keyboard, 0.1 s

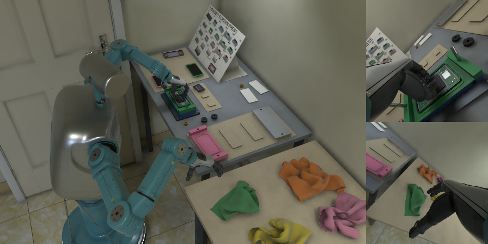R 52 1125 920, 0 100 0, 97 0 23, 96, tips 15 -12 123, 21 106 124, 4 106 125. L -45 1261 1567, 0 100 0, -92 0 -40, 30, tips 15 -25 124, 21 -69 125, 4 -70 125. Base. Camera 1318, -2 68 73, 100 2 0

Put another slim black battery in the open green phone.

L> r3 z3 middle -1 -1 0
